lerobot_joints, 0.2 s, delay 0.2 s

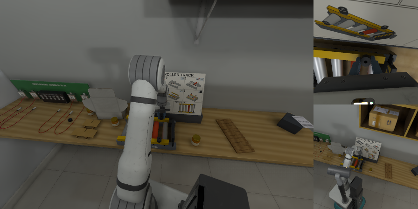R joints 83 31 105 0 45 162, 128 -520 89, 0 0 -100, -90 -43 0, 28. Torso joints 515. Base. Head -70 39. Camera -48 69 698, 26 -73 -63, -94 -34 0
{"j1.pos": 82.5, "j2.pos": 30.8, "j3.pos": 104.6, "j4.pos": 0.1, "j5.pos": 44.6, "j6.pos": 162.1, "grip.pos": 26, "t1.pos": 514.7, "forward.pos": 0.0, "left.pos": 0.0, "turn_left.pos": 0.0, "pan.pos": -70.3, "tilt.pos": 38.8}

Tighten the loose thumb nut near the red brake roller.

{"j1.pos": 82.6, "j2.pos": 30.8, "j3.pos": 104.5, "j4.pos": 0.1, "j5.pos": 44.6, "j6.pos": 164.7, "grip.pos": 39, "t1.pos": 514.7, "forward.pos": 0.0, "left.pos": 0.0, "turn_left.pos": 0.0, "pan.pos": -70.1, "tilt.pos": 38.8}
